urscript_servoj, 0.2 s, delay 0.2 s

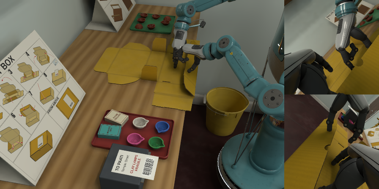R joints 62 21 -71 71 82 -55 -43, 517 -35 17, 0 -1 -100, 17 99 -1, 40, tips 15 12 125, 14 90 126, 6 44 65. L joints 32 31 -57 115 -5 -59 52, 491 69 65, 36 -12 -93, -88 30 -38, 38, tips 15 -10 124, 15 -84 125, 6 -44 74. Torso joints 316. Base. Camera 444 1048 700, 17 -75 -64, -98 -22 0
servoj([1.0874, 0.3601, -1.2469, 1.2323, 1.4323, -0.9549, -0.7508]) # right
rq_move(150) # right
set_thumb([0.015, 0.012, 0.125]) # right
set_index([0.014, 0.090, 0.126]) # right
set_middle([0.006, 0.044, 0.065]) # right
servoj([0.5563, 0.5390, -0.9950, 2.0107, -0.0941, -1.0333, 0.9114]) # left
rq_move(153) # left
set_thumb([0.015, -0.010, 0.124]) # left
set_index([0.015, -0.084, 0.125]) # left
set_middle([0.006, -0.044, 0.074]) # left
set_torso([0.316])
set_base([0.000, 0.000, 0.0000])

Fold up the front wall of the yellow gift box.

servoj([1.0743, 0.3540, -1.2569, 1.2047, 1.4259, -0.9513, -0.7666]) # right
rq_move(117) # right
set_thumb([0.015, 0.001, 0.124]) # right
set_index([0.015, 0.093, 0.126]) # right
set_middle([0.006, 0.044, 0.071]) # right
servoj([0.6039, 0.6817, -0.9921, 2.1694, 0.1162, -1.0252, 0.8078]) # left
rq_move(165) # left
set_thumb([0.015, -0.014, 0.125]) # left
set_middle([0.006, -0.044, 0.075]) # left
set_base([0.000, 0.000, -0.0002])
